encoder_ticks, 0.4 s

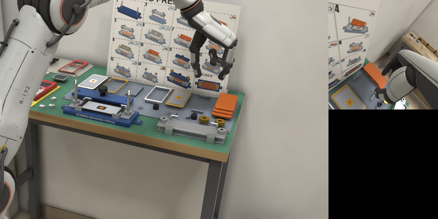R joints 15 28 66 -52 76 43, 729 -272 122, 5 3 -100, 34 -94 -1, 29, tips 22 31 176, 21 102 178, 9 62 105, -14 57 94, -30 56 85. Torso joints 309. Base. Camera -388 -464 523, 87 25 -43, 32 -94 9
2222,2366,2795,1456,2918,2532,29,22,31,176,21,102,178,9,62,105,-14,57,94,-30,56,85,309,0,0,2048

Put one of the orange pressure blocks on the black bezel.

2237,2554,2557,1360,3070,2582,29,22,32,176,21,101,178,9,62,104,-14,57,94,-30,56,85,309,0,0,2048
